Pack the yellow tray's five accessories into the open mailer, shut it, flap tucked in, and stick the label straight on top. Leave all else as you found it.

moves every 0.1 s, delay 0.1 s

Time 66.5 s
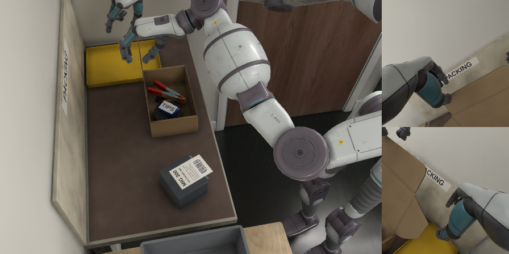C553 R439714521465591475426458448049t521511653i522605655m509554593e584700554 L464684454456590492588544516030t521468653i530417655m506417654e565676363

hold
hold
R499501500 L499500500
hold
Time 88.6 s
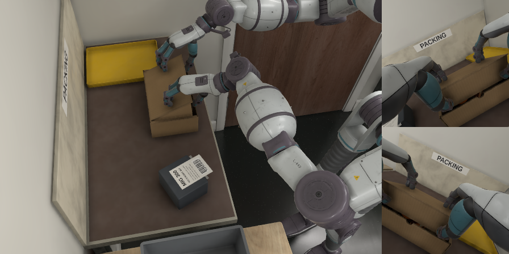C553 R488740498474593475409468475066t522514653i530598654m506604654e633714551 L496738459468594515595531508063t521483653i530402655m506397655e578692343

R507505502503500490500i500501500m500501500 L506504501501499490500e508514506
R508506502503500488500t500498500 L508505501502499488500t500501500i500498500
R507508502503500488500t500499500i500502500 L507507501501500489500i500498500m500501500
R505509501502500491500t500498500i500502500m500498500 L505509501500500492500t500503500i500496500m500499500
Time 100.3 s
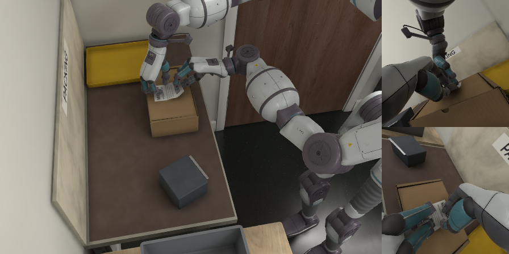C553 R475744479516597519438525426019t521538653i530576654m506579654e572688556 L492741480430570483566572524000t522450652i530434654m506431653e599719391

hold
Ri500506501m500499500
hold
R500505502i500507501 L498499500t500497499i500502499m500501499
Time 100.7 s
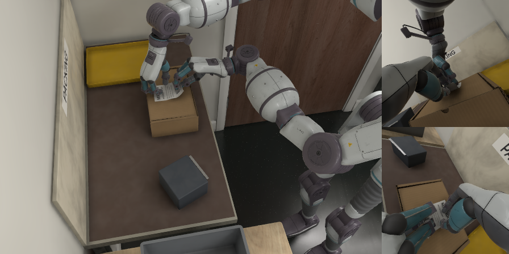C553 R475744479516597519438525426019t521538653i529576654m506579654e572688556 L492741480430570483566572524000t522450652i530434654m506431653e599719392

R500505501 L498498500t501500500i500501500m500501500
R500505501 L497498500t500501500i500499500m500499500
Ri500508502 L496498499t500501500m500499500
L497498500t500501500i500498500m500498500
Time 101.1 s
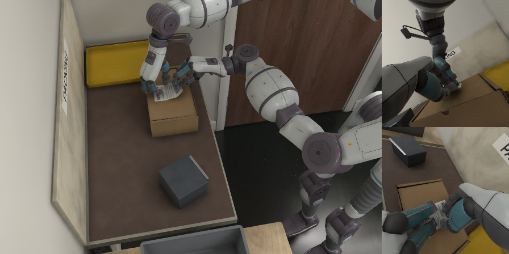C553 R475744479516597519438525426019t521538653i529576654m506578654e572688555 L491740480430569483565572524000t522451653i530433654m506430654e599719392

Ri501509502m500501500 L500499500t500502500m500498500
L502500501t500505500i500495500m500496500
L502500501t500506500i500496500m500497500
Ri500510503 L501500501t500505500m500499500
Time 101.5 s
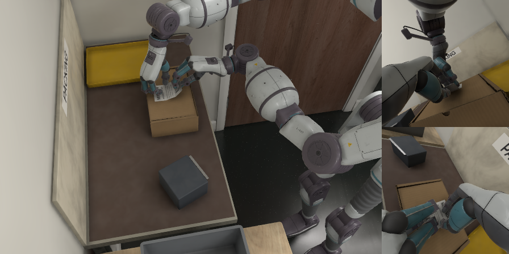C553 R475744479516597519438525426019t521538653i530576654m506578654e572688555 L492739480430570483566572524005t521454652i530430654m506427653e598719391

L501501500
hold
Ri500511502 L501500501
L502499501
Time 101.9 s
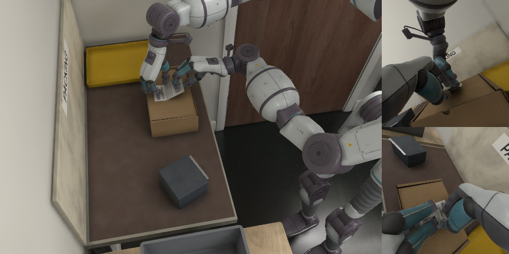C553 R475744479516597519438525426019t521538653i530576654m506579654e572688556 L492739480430569483565572524010t522458653i530428654m506427653e599719391

R500506501i500512502
L502499501t500499500
Ri500513503 L502499501
L502499501t500498499
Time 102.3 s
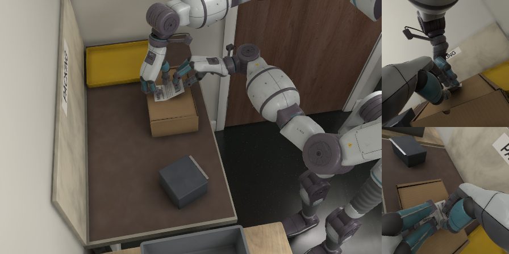C553 R475744479516597519438525426019t521538653i530576654m506578654e572688555 L493739480430569483565572524010t522458653i530428654m506427653e599719391

L502500501
Ri500514503m500500501 L503500501t500498499
L503499502
L503498502
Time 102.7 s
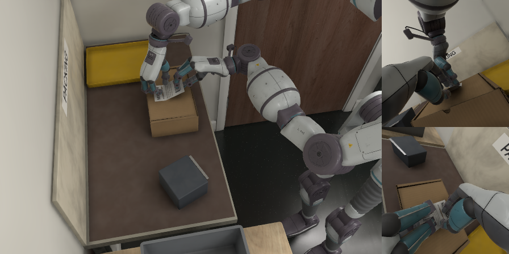C553 R475744479516597519438525426019t521538653i530576654m506578654e572688555 L493740480430569483565572524008t522456652i530428654m506427653e599719391

Ri500515503 Lt499499500
L503499502
L504499502t499499500
Ri501515503 L503500501t500501500i500498500
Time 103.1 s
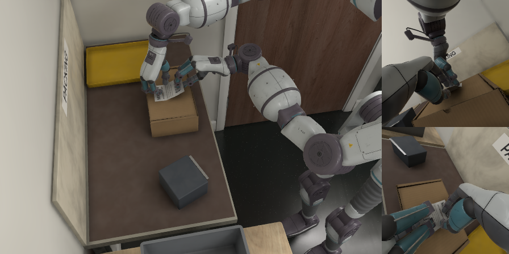C553 R475744479516597519438525426019t521538653i530577654m506578655e572688556 L494739481430569483565572524008t521455652i530428654m506427653e600719391

Ri501515503 L501501500t500503501m500499501
L501501500
Ri500515503 L502501500t500503501i500498501m500499501
L502501500m500499500
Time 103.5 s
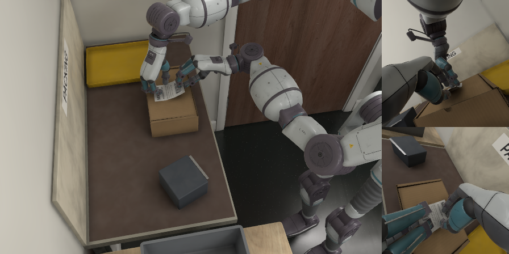C553 R475744479516597519438525426020t521538653i530577654m506578655e572688556 L496739481430569483565572524011t521458653i530426654m506426654e600720391

Rm500500499 L502501501i500499500
Ri500516503 L502501501
L501501501
L501500500
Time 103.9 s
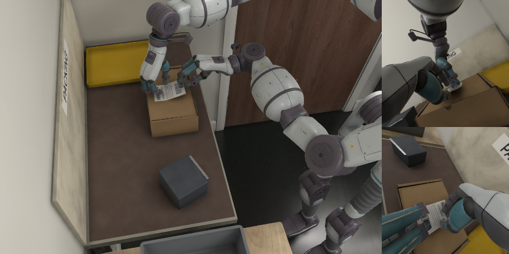C553 R475744479516597519438525426020t521538653i530578655m506578654e572688556 L497739481430569483565572524013t521459653i530425654m506425654e601721391

L502500501
L502501501
L502501501
L503500500e498499498
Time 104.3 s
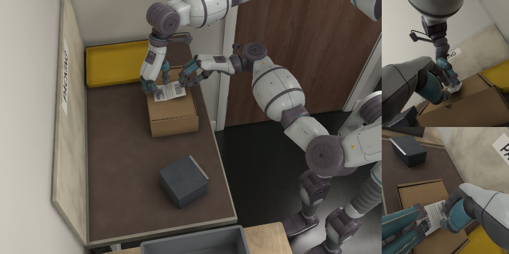C553 R475744479516597519438525426020t521538653i530578655m506578654e572688556 L498739482430569483565572524014t521459653i530425654m506425654e601721391

L503500500
L502501501
hold
hold
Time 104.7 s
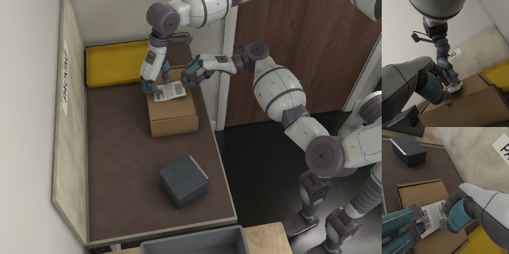C553 R475744479516597519438525426020t521538653i530578655m506578654e572688556 L500739482430569483565572524014t521459653i530425654m506425654e601721390

hold
hold
Ri501516503
L498501500
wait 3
R500500500t500496501i500521502m500504501 L511498499
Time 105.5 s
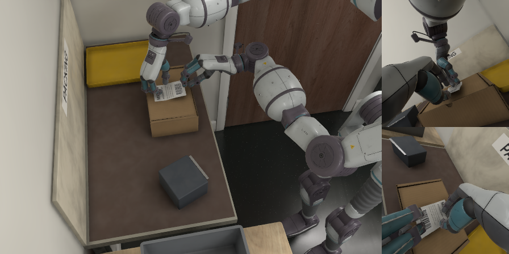C553 R475744479516597519438525426020t521538653i530578655m506578654e572688556 L500739482430569483565572524014t521459653i530425654m506425654e601721391

R502494500i500522502 L522494496e514512492
R511489499499500502500t500497500e510497509 L523490488500502498500e515513482
R521488497496500504500i500509500 L518487479500503497500
R527492497494500505500i500490499 L514484474499504496500
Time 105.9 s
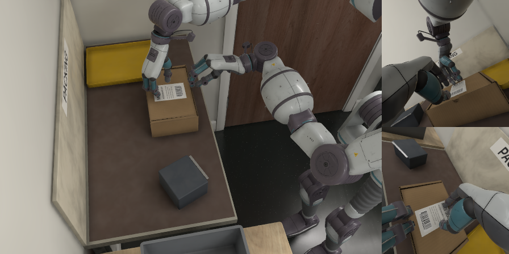C553 R478740479514597518438523425036t521534653i530599657m506582655e573687557 L507736478431571484567570523014t521459653i530425654m506425654e606725387

R526501498493500505500i500485498 L511485472499504496500
R517510501493500505500i500485498 L508486471500505496500e501501464
R506516502494500505500 L507487472500505495500e500499464
R501516501495500504500 L506487473500504495500e501499469
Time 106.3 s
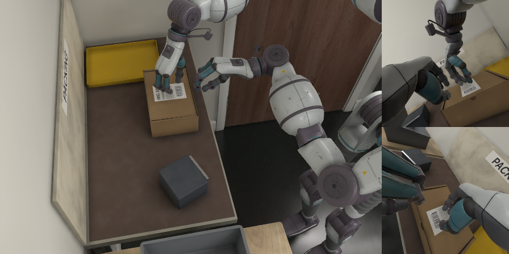C553 R487741478506599508436510424028t521534653i530584655m506582655e586687564 L513729467435575489573566517014t521459653i530425654m506425654e607727371

R500513501 L506489477500503496500e502499475
R500508501499500501500i500499500 L505494487
R501505501499500501500m500501500 L502498496
R502505502494500504500
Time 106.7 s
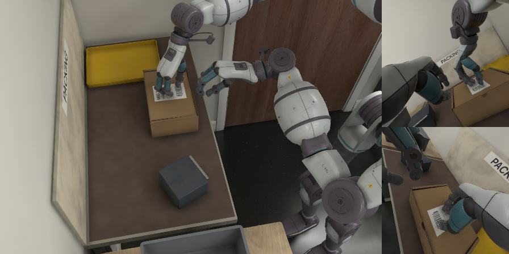C553 R486745478503600504436504423027t521534653i530582654m506581655e591691564 L515725459438578492576563514014t521459653i530425654m506425654e608726360

R502505503490500508500
R502503503493500507500
hold
Rt500498501
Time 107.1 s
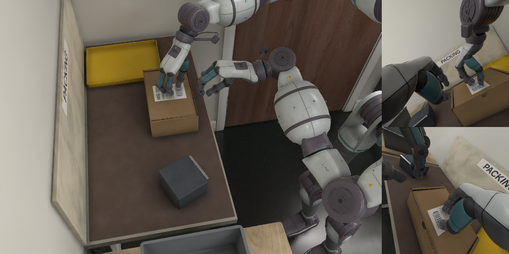C553 R487745478494600494436491424026t522535653i530582655m506582655e599695564 L515725459438578491576563514014t521459653i530425654m506425654e608726361

R499505500t500498501
R500502501t500496501i500502500m500502500 L498500499t500502500i500498500m500498500
R501488501t499492501i500506500m500505500 L498498494499501499500t500505500i500495500m500495500
R500472504499501500500t499486500i500509500m500509500 L496494487499502498500t500509500i500492500m500492500
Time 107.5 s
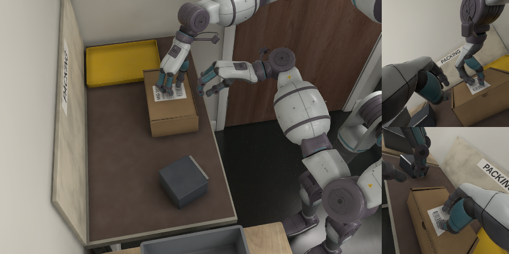C553 R487744478495600494436492424029t522534653i530583655m506583655e599694564 L515725459438578491577563514015t521460653i530424654m506424654e608726361

R502465517499504501500t500488500i500511500m500511500 L495491482500503497500t500511500i500490500m500490500
R506469532499507501500t500490499i500511500m500511500 L495491480501503497500t500512500i500489500m500489500
R508475543498509501500t501491500i500511500m500511500 L496492480500503497500t500512500i500488500m500488500e498493477
R507479548498510502500t500490500i500511500m500511500 L496491480500503497500t500511500i500488500m500488500e497492476
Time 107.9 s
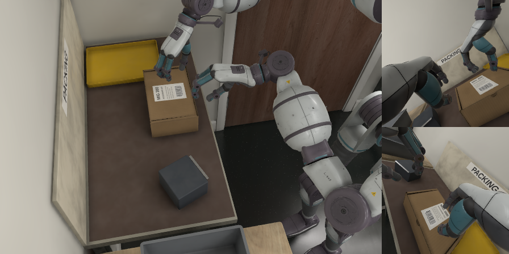C553 R488731488492599493431489429056t521520653i530596655m506596655e604690568 L513722451441580494580560511040t521472653i530412654m506412654e608725354

R507481548499511502500t500489500i500511500m500511500 L494490480500504497500t500511500i500489500m500489500
R507482548499511501500t500488500i500511500m500511500 L494492479500503497500t500512500i500489500m500489500
R506481548499510501500t500488500i500511500m500511500 L494491478500503497500t500512500i500489500m500489500
R507482547499510502500t500489500i500510500m500510500 L495491480500503497500t500512500i500489500m500489500
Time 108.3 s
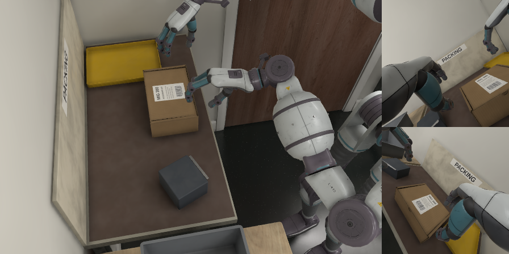C553 R491722508488599491421485441083t521506653i530609655m506610655e619691570 L511718442444583496582556506068t521486653i530398654m505398654e607721344

R506484540500509502500 L496492483500503497500t500512500i500489500m500489500
R504488531500507501500 L497495487500502498500t501511500i500489500m500489500e497493486
R502494517500504500500 L498497493
hold
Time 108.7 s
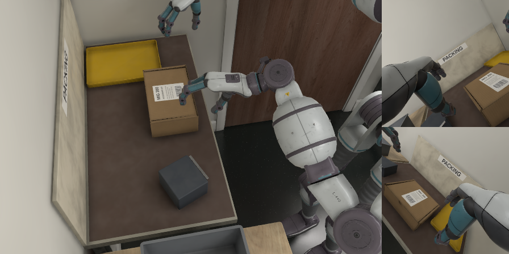C553 R493715524485598491415482451100t521497653i530617655m506618655e628693570 L509715436447585499585553503096t521500654i530384655m505384654e606718336

L499500500t500501500
hold
hold
R500500500
L501501500
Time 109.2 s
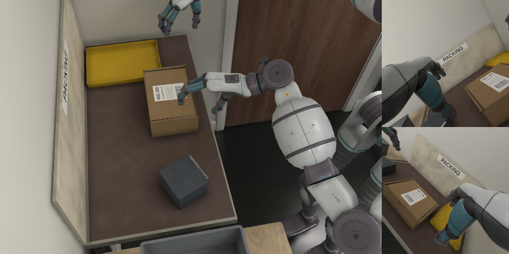C553 R493715524485598491415483451100t521497653i530617655m506618655e628693570 L509715436447585499585553503100t521502653i530382655m505382654e606718335

R500500500
L501500500
hold
hold
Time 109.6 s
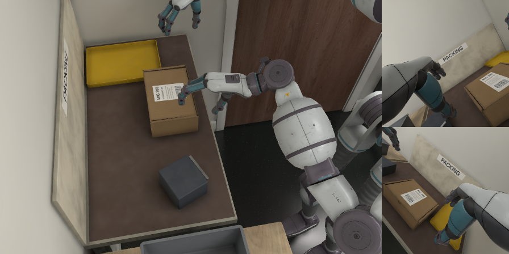C553 R493715524485598491415483451100t521497653i530617655m506618655e628693570 L509715436447585499585553503100t521502653i530382655m505382654e606718335

hold
hold
hold
hold
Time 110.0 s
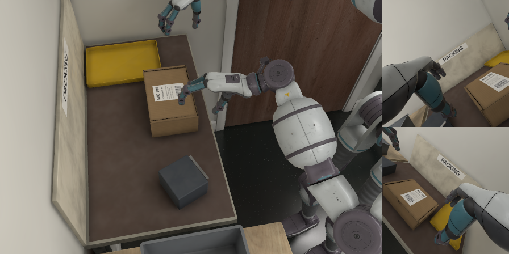C553 R493715524485598491415483451100t521497653i530617655m506618655e628693570 L509715436447585499585553503100t521502653i530382655m505382654e606718335

hold
hold
hold
hold
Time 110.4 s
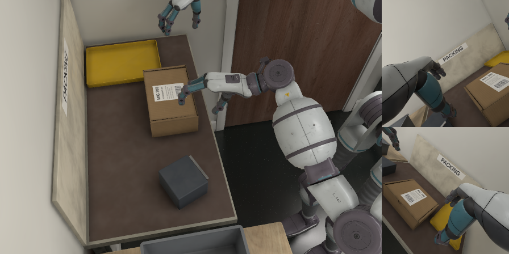C553 R493715524485598491415483451100t521497653i530617655m506618655e628693570 L509715436447585499585553503100t521502653i530382655m505382654e606718335

done
